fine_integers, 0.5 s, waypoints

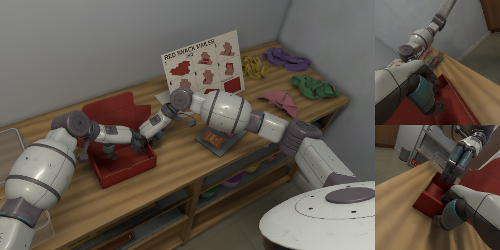R 792 -47 33, 7 11 -99, 4 99 12, 4, tips 22 55 150, 30 79 153, 6 80 153. L 751 70 118, 8 -18 -98, 15 98 -16, 53, tips 21 -22 154, 29 -96 155, 6 -94 155. Base. Camera 115 306 1034, 52 -41 -75, -53 -84 10
79241,-4683,3252,700,30692,1762,374,2235,5518,15023,2997,7851,15348,595,8012,15279,75111,7005,11801,2190,30302,-2617,5303,2124,-2187,15351,2939,-9618,15452,555,-9443,15456,0,0,0

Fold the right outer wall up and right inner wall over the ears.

79269,-4657,3164,703,30695,1759,0,2559,7342,14180,2951,6331,14825,610,7428,15060,73033,-108,10015,2707,29722,-6269,5249,2134,-2198,15354,2941,-9456,15454,559,-9451,15461,-1,0,-1
